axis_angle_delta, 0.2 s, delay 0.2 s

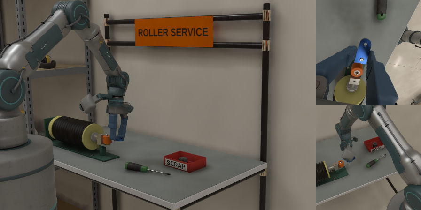R 602 -73 114, -13 5 -99, -93 35 14, 31. Base. Camera -960 -972 573, 90 40 -18, 40 -92 -2

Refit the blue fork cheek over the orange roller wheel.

position: 1.8 4.3 5.6; rotation: 0.19 0.72 -0.67 0.7; gripper: 2.6
base: 0.0 0.0 0.0
